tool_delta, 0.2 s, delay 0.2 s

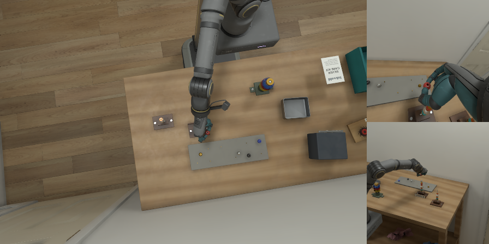R 90 855 50, 41 89 -19, -49 4 -87, 5, tips 15 26 90, 15 50 92, 6 38 53. Base. Camera 1011, 0 99 11, 100 0 0

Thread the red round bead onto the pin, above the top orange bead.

R413517444500500506495t500505498i501494498m500500500 B500500500
